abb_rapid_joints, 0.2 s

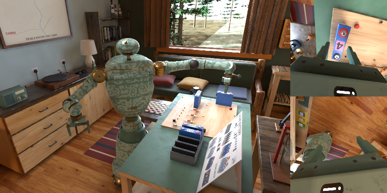R joints 15 52 2 116 164 165 125, 374 -431 50, -9 0 -100, 0 -100 0, 110. L joints 80 96 -77 44 130 -107 -151, 235 786 149, 0 0 -100, 73 -68 0, 56. Torso joints 308. Base. Camera 1544 -272 802, -88 23 -41, 26 97 -2
T_ROB_R: MoveAbsJ [15.1,52.2,2.2,115.9,163.7,165.4,125.5], vmax, fine, tool0;
T_ROB_R: g_MoveTo 110.0;
T_ROB_L: MoveAbsJ [80.2,95.8,-76.7,43.6,129.6,-106.8,-151.0], vmax, fine, tool0;
T_ROB_L: g_MoveTo 55.8;
Set_torso [308.0];
Set_base [0.0,0.0,0.0];

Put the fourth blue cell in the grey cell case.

T_ROB_L: MoveAbsJ [78.8,96.1,-80.1,45.2,131.0,-102.2,-152.3], vmax, fine, tool0;
Set_base [-0.1,0.0,0.0];
